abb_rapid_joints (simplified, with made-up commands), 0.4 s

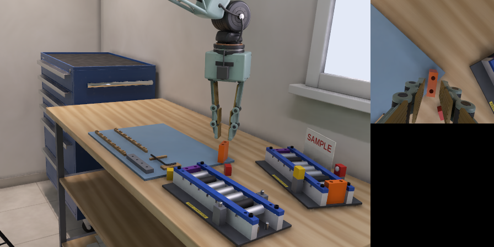R joints 7 79 31 0 67 139, 1140 -132 105, 4 -1 -100, 57 -82 3, 30. Torso joints 264. Base. Camera 421 -951 429, 55 79 -27, 83 -56 6
MoveAbsJ [6.7,79.4,31.3,-0.2,66.6,138.8], v10, fine, tool0;
g_MoveTo 30.0;
Set_torso [264.3];
Set_base [0.0,0.0,0.0];

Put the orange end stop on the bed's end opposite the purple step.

MoveAbsJ [6.7,81.5,29.9,-0.2,65.9,138.8], v80, fine, tool0;
Set_base [0.0,0.1,0.0];
